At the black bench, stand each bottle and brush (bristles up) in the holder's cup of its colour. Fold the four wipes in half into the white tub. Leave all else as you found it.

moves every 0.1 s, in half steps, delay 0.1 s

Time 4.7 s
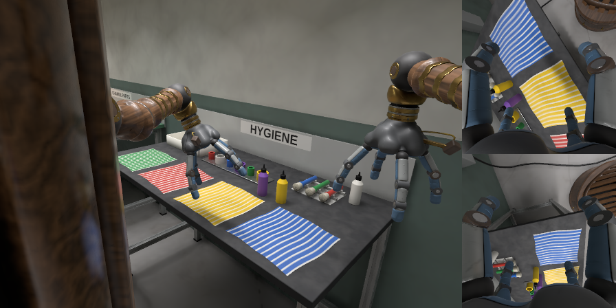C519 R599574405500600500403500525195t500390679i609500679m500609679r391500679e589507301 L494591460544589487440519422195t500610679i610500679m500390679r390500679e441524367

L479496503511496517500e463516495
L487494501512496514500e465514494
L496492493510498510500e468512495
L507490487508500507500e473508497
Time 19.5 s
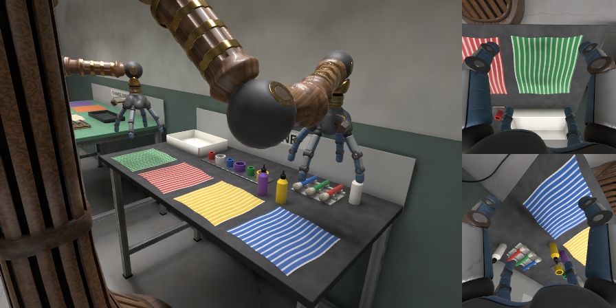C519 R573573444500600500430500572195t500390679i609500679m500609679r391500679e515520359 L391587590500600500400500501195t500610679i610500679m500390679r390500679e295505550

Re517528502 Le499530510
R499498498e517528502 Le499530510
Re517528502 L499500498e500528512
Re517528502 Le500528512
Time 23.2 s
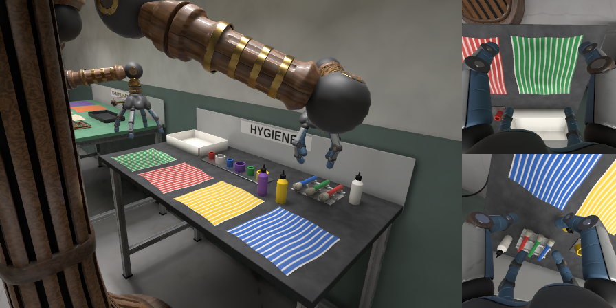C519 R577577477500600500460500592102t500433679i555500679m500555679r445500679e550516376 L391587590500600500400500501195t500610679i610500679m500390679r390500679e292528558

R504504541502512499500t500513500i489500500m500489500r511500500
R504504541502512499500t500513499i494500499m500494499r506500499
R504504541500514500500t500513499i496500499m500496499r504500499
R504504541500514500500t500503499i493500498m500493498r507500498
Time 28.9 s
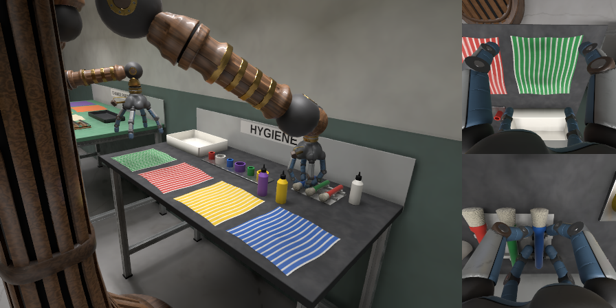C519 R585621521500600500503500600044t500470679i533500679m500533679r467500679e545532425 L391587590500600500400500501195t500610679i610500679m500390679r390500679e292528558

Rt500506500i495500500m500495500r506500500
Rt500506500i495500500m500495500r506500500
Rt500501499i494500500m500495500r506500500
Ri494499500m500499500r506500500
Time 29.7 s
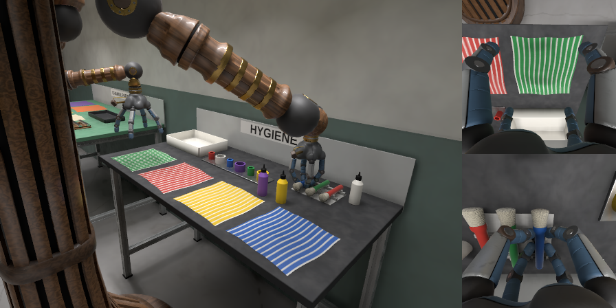C519 R585621521500600500503500600031t500477679i526502680m501527679r477499680e545532425 L391587590500600500400500501195t500610679i610500679m500390679r390500679e292528558

Rt500511495i485494493m497486494r512504494
Ri486493493m496488494r510505495
Ri486492493m495488494r510506495
Rm495487494
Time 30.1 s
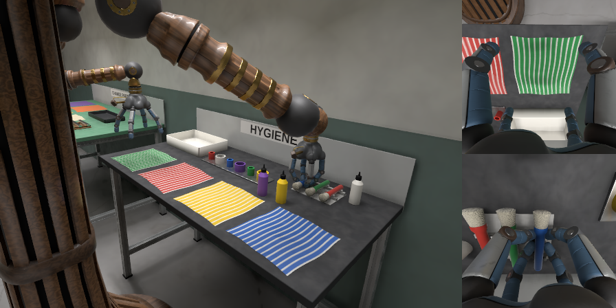C519 R584621521500600500503500600025t500479679i524504678m503524678r480497677e545532425 L391587590500600500400500501195t500610679i610500679m500390679r390500679e292528558

hold
R499494498i486491493r510507495
R499488498
R501480497i485490492m494487493r510508494
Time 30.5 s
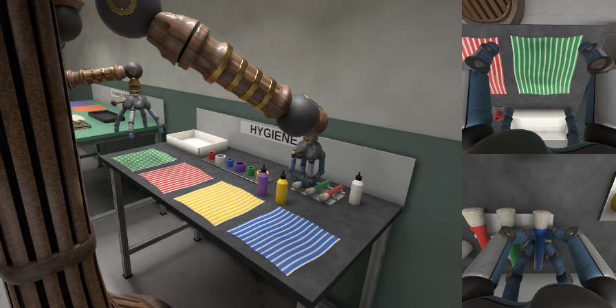C519 R584621521500600500503500600025t500479679i524504678m503524678r480497677e545532425 L391587590500600500400500501195t500610679i610500679m500390679r390500679e292528558

R500474496
R498466497i485489492r510509494
R497460499
R499460498
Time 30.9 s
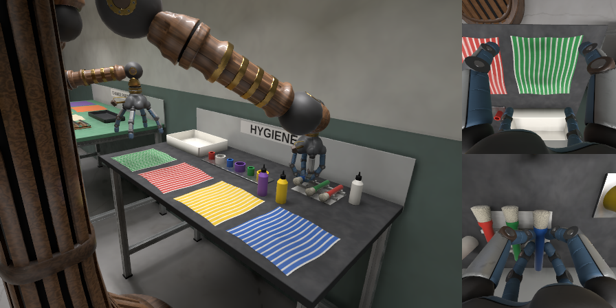C519 R584614521500600500504500600025t500479679i524504678m503524678r480498677e546531424 L391587590500600500400500501195t500610679i610500679m500390679r390500679e292528558

R499462498t501511494i485488492m493487494r510510495
R499464498
R499470498e508484502
R499478498e506486503
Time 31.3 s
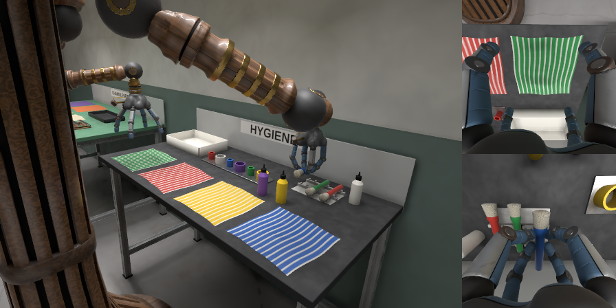C519 R584607521500600500503500600025t500479679i524503678m503524678r479498677e548528423 L391587590500600500400500501195t500610679i610500679m500390679r390500679e292528558

R499484498t501511495m492487494e503492505
Re501496506
hold
Rt501511494m491487493
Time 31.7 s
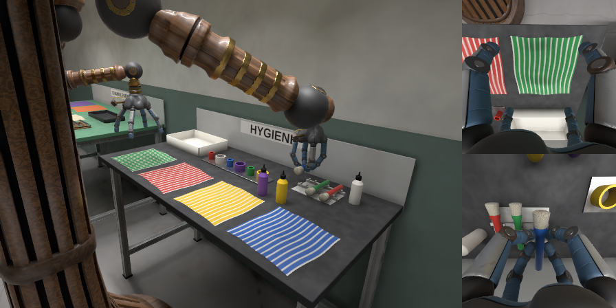C519 R584604521500600500504500600025t500479679i524503678m503524678r479498677e549526423 L391587590500600500400500501195t500610679i610500679m500390679r390500679e292528558

hold
R498496497
R498494497501496497500
R497490499503490496500
R496484500506484494500
R495480498507480492500t501511494m490487493
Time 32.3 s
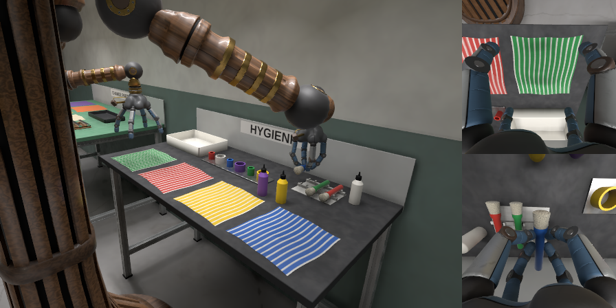C519 R584603521501600501500499600025t500479679i524503678m502524678r479498677e549526422 L391587590500600500400500501195t500610679i610500679m500390679r390500679e292528558

R493478499508474489500t501511494
R489474501509468488500t501511494i484488491m490486493r511510494
R486474503508466486500t501513493i482487490m490483491r513512493
R483478507508468486500t501514492i480486488m490481490r515512491e507490476
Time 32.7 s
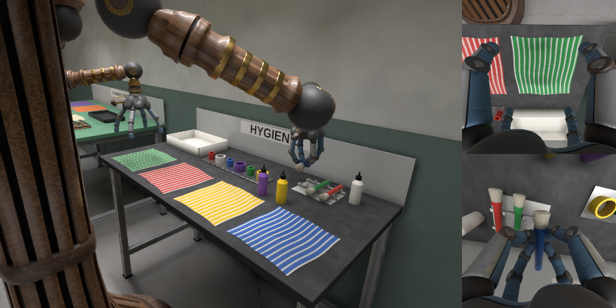C519 R583598522509599508480494598025t500479679i524504678m502524678r479498677e550526415 L391587590500600500400500501195t500610679i610500679m500390679r390500679e292528558

R482480508507468484500t502515491i479486487m489480489r516512490
R478480510507468484500t502515492
R475482512506468483500t502515492i479485488r516513491
R473482513505468484500t502515492
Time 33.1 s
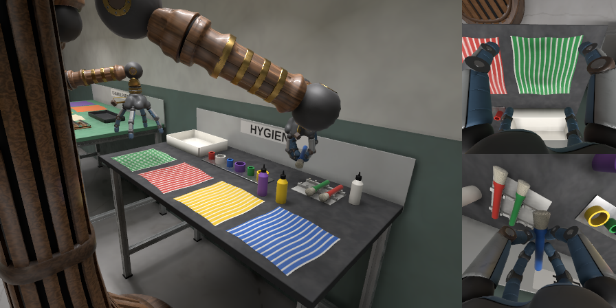C519 R579593525517597516455493589024t500480678i524504678m502524678r480498677e551524410 L391587590500600500400500501195t500610679i610500679m500390679r390500679e292528558

R471484514504468482500t502515492
R471484514504470482500t502515492
R468484516504470482500t502515492m488481489
R464486518503470480500t502515492e506486499
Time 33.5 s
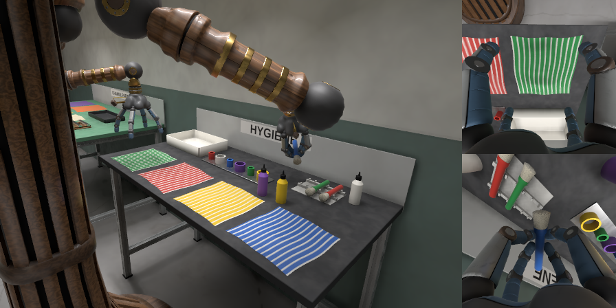C519 R573590529526593524435498576025t500480678i524503678m502524678r479498677e552523407 L391587590500600500400500501195t500610679i610500679m500390679r390500679e292528558

R463486520502470478500t502515492
R463486520502470478500t502515492
R461488520502470478500t502515492
R459488521502470478500t502515492
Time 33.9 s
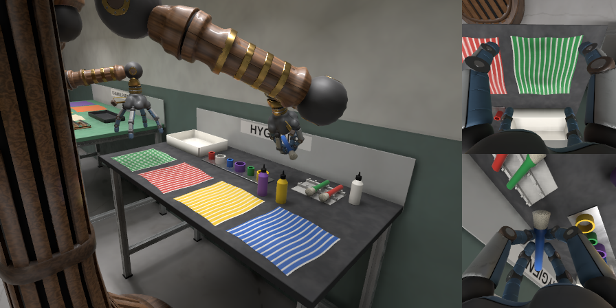C519 R567587533533589531421508561025t500480678i524503678m502524678r479498677e553520407 L391587590500600500400500501195t500610679i610500679m500390679r390500679e292528558

R460490522501472477500t502515492m487481489
R458490523498472476500t502515492
R456490524498472476500t502515492
R456492524498474476500t502515492
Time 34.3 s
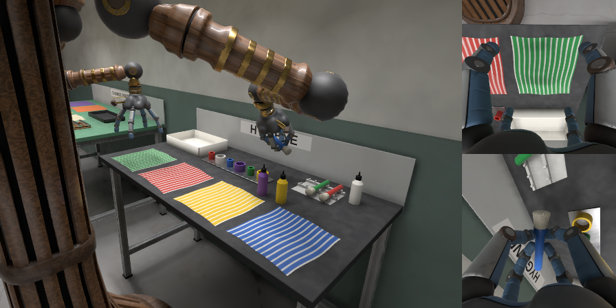C519 R557585539541582541411525539025t500480678i524504678m502524678r479498677e554517410 L391587590500600500400500501195t500610679i610500679m500390679r390500679e292528558

R456492524497474474500t502515492e504482539
R458492523497476474500t502515492e503480542
R465494519499480478500t502515492
R475496512498486485500t502515492
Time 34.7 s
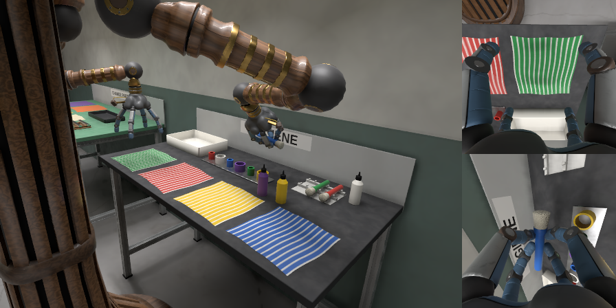C519 R547583546548574548412543521025t500480678i524504678m502524678r479498677e555514418 L391587590500600500400500501195t500610679i610500679m500390679r390500679e292528558

R489496504t502513493i483487490m488484491r513511492
R497498499501498497500t502511494i486488492m490487493r510510494
R500498496t502511494
Rt502511494
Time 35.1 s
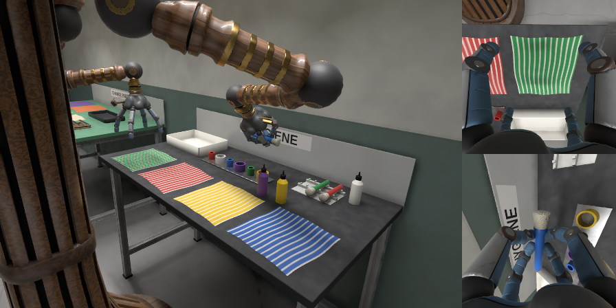C519 R544582548550571550415550515025t500480678i524504678m502524678r479498677e555513421 L391587590500600500400500501195t500610679i610500679m500390679r390500679e292528558

R499498498t502511494
R491498505500496496500t502511494
R481496511498490488500t502511494
R468496516496484480500t502511494
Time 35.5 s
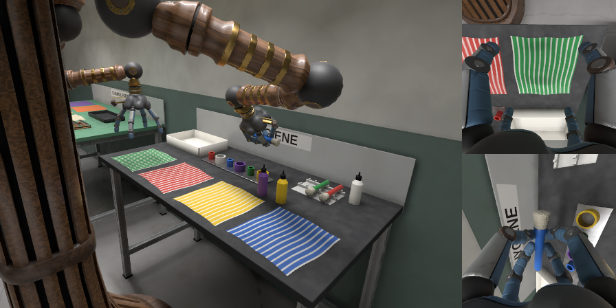C519 R544582548550570551415551514025t500479678i524504678m502524678r479498677e555513422 L391587590500600500400500501195t500610679i610500679m500390679r390500679e292528558

R459498521494480473500t502511494
R456498524495480471500t502511494
R458496523495480471500t502511494i485488492m489485493r512510494
R460498522492480470500t502511494
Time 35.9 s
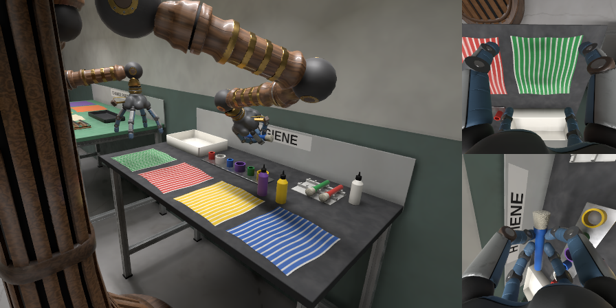C519 R536582554555562556425566500025t500479678i524504678m502524678r479498677e554511432 L391587590500600500400500501195t500610679i610500679m500390679r390500679e292528558

R460500522492482470500t502513493i483487490m489483491r513511493
R460500522492482470500t502511494i485488492m489485492r512511494
R460500522492482470500t502511495i486488493m490487493r511510495
R462502521492484470500t502511494i485488492m489485492r512511494e476486568
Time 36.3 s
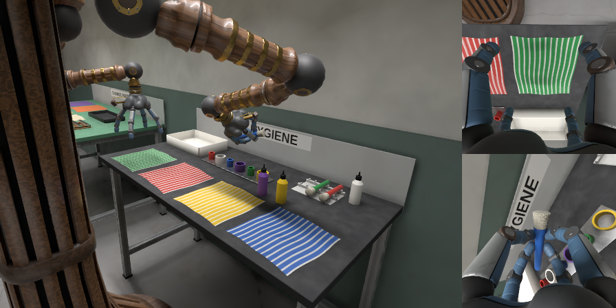C519 R528581559559553560441580488025t500479678i524504678m502524678r479498677e551508445 L391587590500600500400500501195t500610679i610500679m500390679r390500679e292528558

R463504520491486468500t502512494
R465504519491486468500t502511494i486488493m490487493r511510494
R467504518491486468500t502511495
R468506516491488468500t502512493i484487491m489484491r513511492
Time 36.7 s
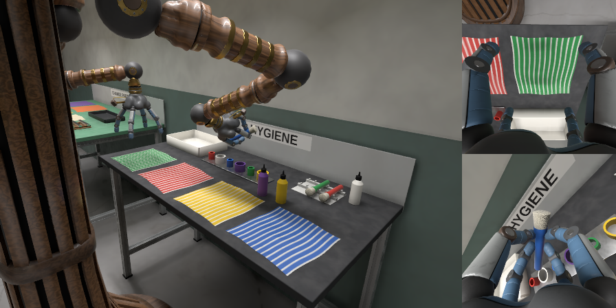C519 R519582565564541565467591475025t500479679i524504678m502524678r479498678e545506459 L391587590500600500400500501195t500610679i610500679m500390679r390500679e292528558

R469508515491488468500t502511494i486488492m490486493r511510494
R472508516490490466500t502511494
R474510515490490466500t502511494i485488492m489485492r512511494
R475512512490490466500t502511495i486488493m490486493r511510494
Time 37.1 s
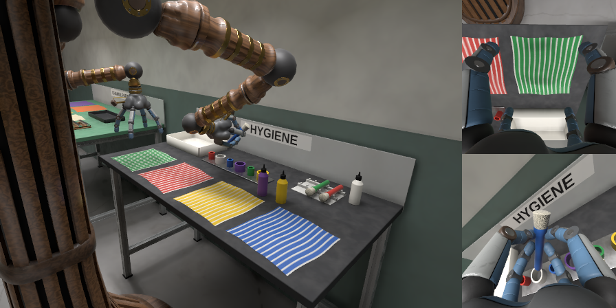C519 R512583569567529569493594466025t500479678i524504678m502524678r479498678e537505472 L391587590500600500400500501195t500610679i610500679m500390679r390500679e292528558

R478512510490492466500t502512493i484487491m489484491r513511492e460520536
R482514508490494466500t502511495i486488493m490486493r511510494e466536521
R483518507490496466500t502512493i484487491m489484491r513511493e468544513
R484522504490496466500t502514492i482486489m489482490r515512491e468548509
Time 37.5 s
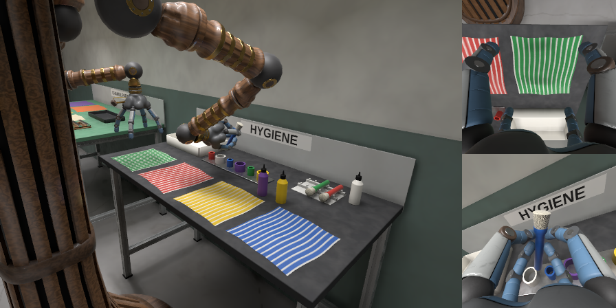C519 R507586573568517571520589460025t500479679i524504678m502524678r479498677e529509480 L391587590500600500400500501195t500610679i610500679m500390679r390500679e292528558

R488524502490498466500t502515491i480486488m489480488r517512490e468550504
R491524500490498469500t502515492m489480489e472548499
R492522498492498473500t502515492i480485488e476546495
R494518497495500478500t502515492r516513490e479538496
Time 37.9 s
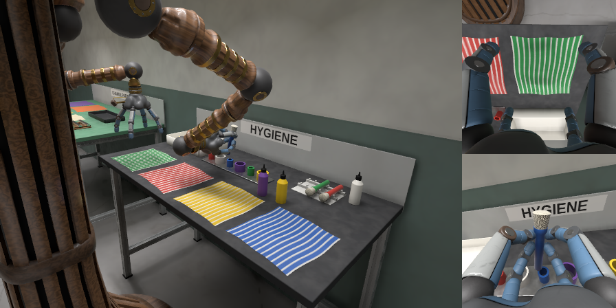C519 R505591574570506571542578453024t500480678i524504678m502524678r479498677e522520481 L391587590500600500400500501195t500610679i610500679m500390679r390500679e292528558

R496516497495500482500t502515492m488481489e481530499
R496510497497498486500t502513493i483487491m488484491r513512492e486522496
R496506497498498492500t502510495i486488493m490487493r510510495e492520493
R498502497500500496500t502510495
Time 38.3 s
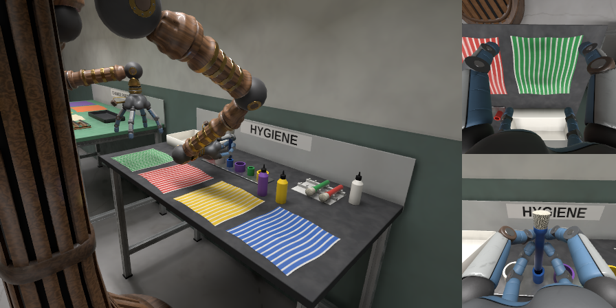C519 R504595574570498572553569450025t500480678i524504678m502524678r479498677e519526480 L391587590500600500400500501195t500610679i610500679m500390679r390500679e292528558

R501500497t502511495r511510494
Rt502511495
Rt502511494
Rt502511494
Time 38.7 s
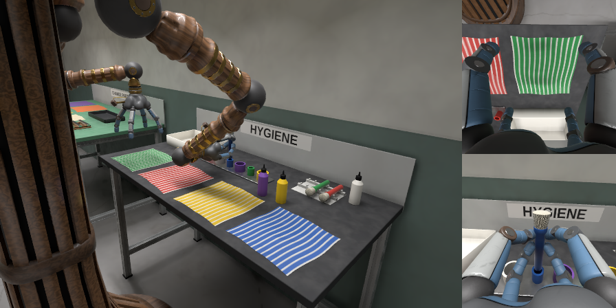C519 R503595574570497572554568450025t500479679i524504678m502524678r479498678e518528479 L391587590500600500400500501195t500610679i610500679m500390679r390500679e292528558

Rt502511494e501508493
R501500497t502511494e502514487
R501504497t502511494e501518486
R501506497498500501500t502511494e501518486
R501504497t502511494e501516486
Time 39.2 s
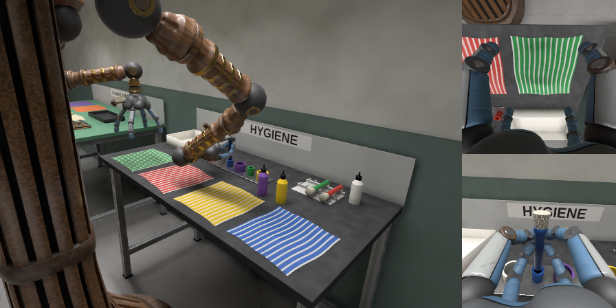C519 R504596574570497572554568450025t500479679i524504678m502524678r479498677e519530477 L391587590500600500400500501195t500610679i610500679m500390679r390500679e292528558

R501504497t502511494e500518484
R501504497t502511494e498518485
Rt502511494e499516487
Rt502511494
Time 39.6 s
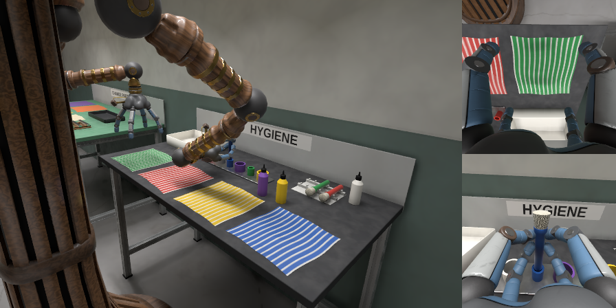C519 R504597574570498572553568449025t500479679i524504678m502524678r479498677e519534473 L391587590500600500400500501195t500610679i610500679m500390679r390500679e292528558

Rt502511494
Rt502511494
Rt502511494
Rt502511494
R499500498t502511494e497510495
R499504498t502511494e497516486
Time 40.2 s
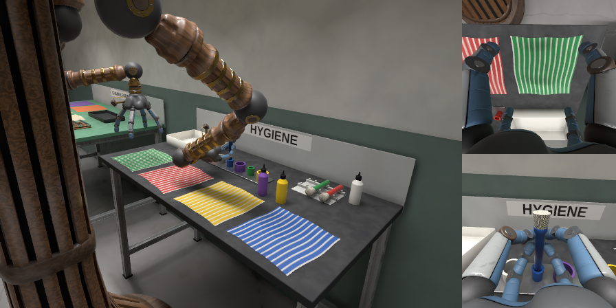C519 R504598574570498572554568449025t500479678i524504678m502524678r479498677e519535472 L391587590500600500400500501195t500610679i610500679m500390679r390500679e292528558

R501506497t502511494e496520484
R501508497t502511494e494520485
R499510498t502511494e494520485
R498508497t502511494e494520485
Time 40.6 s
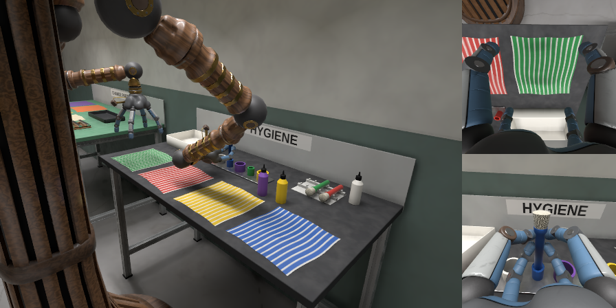C519 R504599575570498572553568449025t500479678i524504678m502524678r479498677e518539469 L391587590500600500400500501195t500610679i610500679m500390679r390500679e292528558

R500506496t502511494e494518485
R501502497t502511494e495516487
R501502497t502511494
Rt502511494
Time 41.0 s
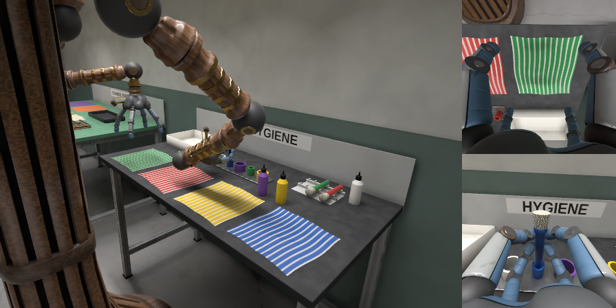C519 R504601575570498571553568449025t500479678i524504678m502524678r479498677e517543465 L391587590500600500400500501195t500610679i610500679m500390679r390500679e292528558

Rt502511494
Rt502511494
Rt502511494
R499500498t502511494
R499504498t502511494
R500510496t502511494
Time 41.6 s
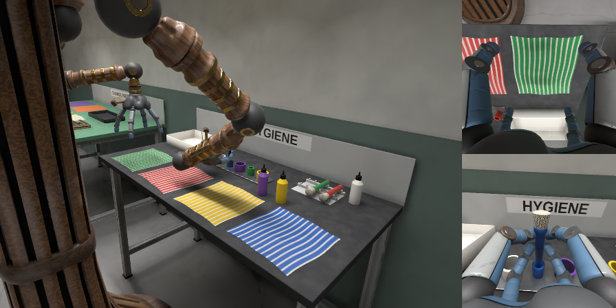C519 R504601575570498572554568449025t500479678i524504678m502524678r479498677e517544465 L391587590500600500400500501195t500610679i610500679m500390679r390500679e292528558

R500512496t502511494
R501514497t502511494
R501514497t502511494
R498510497t502511494
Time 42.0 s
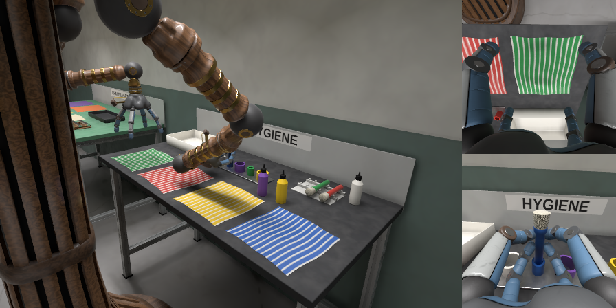C519 R504605575570498572554568449025t500479678i524504678m502524678r479498677e516545465 L391587590500600500400500501195t500610679i610500679m500390679r390500679e292528558

R499506498t502511494
Rt502511494
R501500497t502511494
Rt502511494
Rt502512494i485488492m489486493r512511494
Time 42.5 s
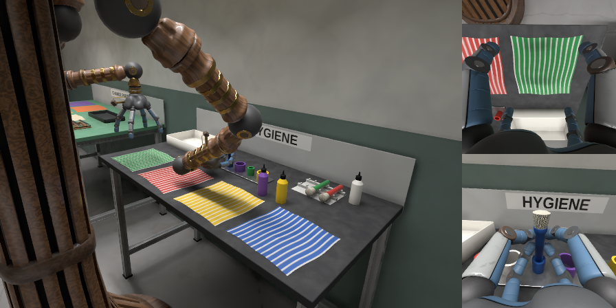C519 R504606575570498572554568450025t500479678i524503678m502524678r479498677e515546465 L391587590500600500400500501195t500610679i610500679m500390679r390500679e292528558

Rt502509495i488496494m492488494r510504495
Rt501503498i496497498m497496498r503503498
Rt500499500i501500500m500501500r499500500
Rt500499500i501499500r498501500
Rt500498500i501499500m499502500r498501500
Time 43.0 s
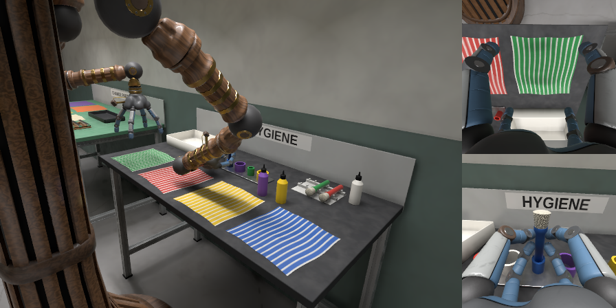C519 R504606575570498572554568449027t500478679i526505679m503525678r479496677e515546465 L391587590500600500400500501195t500610679i610500679m500390679r390500679e292528558

Rt500498500i502499500m499503500r497501500
Rt500493500i506498500m498506500r494502500
Rt500486500i512497500m498512501r487502501
Rt500489500i510497500m498509501r489502501
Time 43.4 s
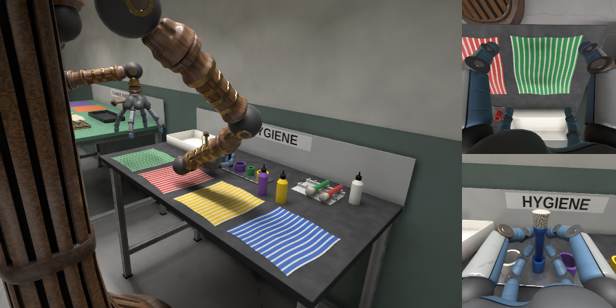C519 R504606575570498572554568449038t500472679i530503678m502529678r474498677e515546465 L391587590500600500400500501195t500610679i610500679m500390679r390500679e292528558

Rt500495500i504498500m499504501
hold
hold
R492498490
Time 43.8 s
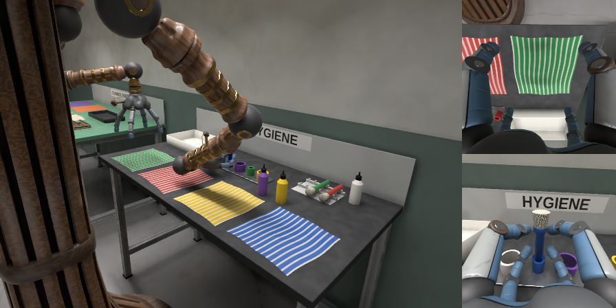C519 R504606575570498572554568449052t500464679i537501678m501536679r464499678e515546465 L391587590500600500400500501195t500610679i610500679m500390679r390500679e292528558

R484498484
R476496474
R472492470e498518480
R468488467e497530465
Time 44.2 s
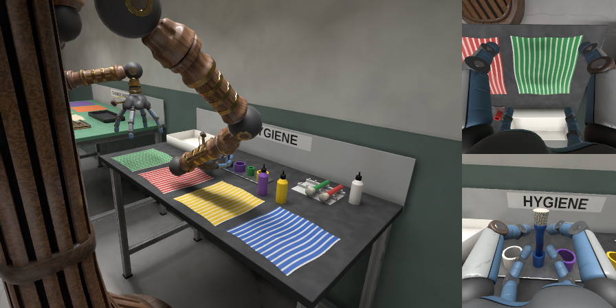C519 R500606571570498572554568449052t500464679i536501678m501536679r464500678e515547464 L391587590500600500400500501195t500610679i610500679m500390679r390500679e292528558

R474484469e496530463
R485488481e496516477
hold
hold
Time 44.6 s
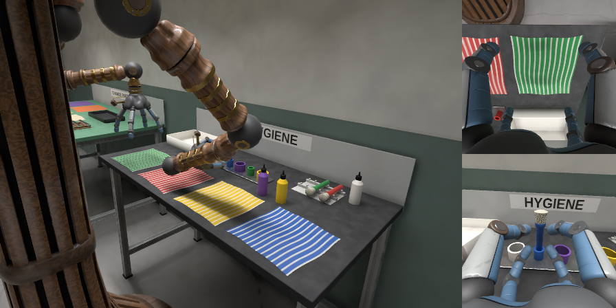C519 R495604566570499572553568449052t500464679i536501678m501536679r464500678e514552457 L391587590500600500400500501195t500610679i610500679m500390679r390500679e292528558

hold
R503482494506502515500t500497500i503499501m499503500r497500501
R507466492512504530500t500496500m499504500r496500501
R510458492512506534500i503500500
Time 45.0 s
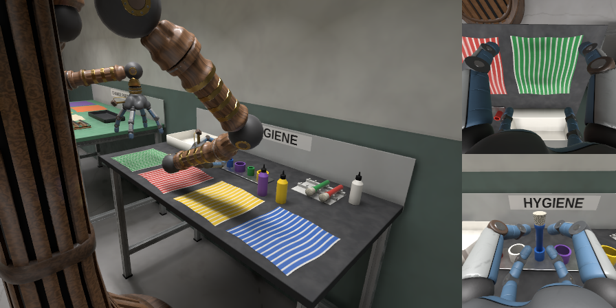C519 R496601566570502571547573451055t500462679i537500679m500537679r463500679e515552456 L391588590500600500400500501195t500610679i610500679m500390679r390500679e292528558

R510462492512506534500m500502500
R511462491512506534500
R515464490512506534500
R520468487514506533500
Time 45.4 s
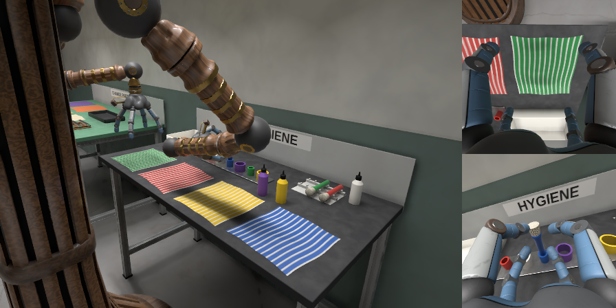C519 R498594564571515568524587456060t500460679i539500679m500540679r461500679e520552449 L391587590500600500400500501195t500610679i610500679m500390679r390500679e292528558

R523472485514508533500
R527474483512508534500
R529474482511508533500
R532474480513510532500
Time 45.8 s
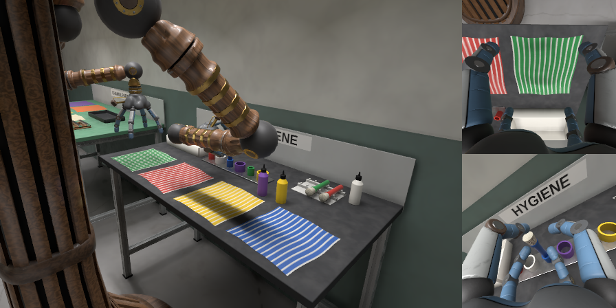C519 R503588561570527566497593465060t500460679i540500679m500540679r461500679e524553440 L391587590500600500400500501195t500610679i610500679m500390679r390500679e292528558

R536476478513510532500
R539480476511512533500
R541480475511512533500
R543482474511514533500
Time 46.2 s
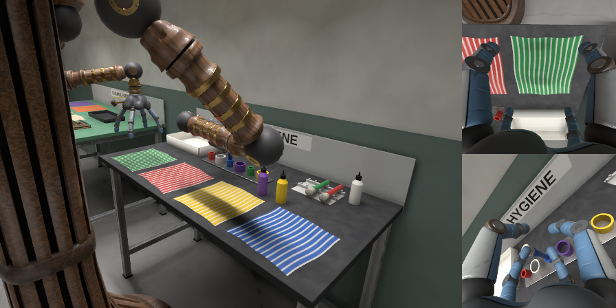C519 R511584557567539563471592474060t500460679i540500679m500540679r461500679e526555430 L391587590500600500400500501195t500610679i610500679m500390679r390500679e292528558

R544482473511514533500
R546484472510516531500
R548486471509516532500
R550488470509518532500
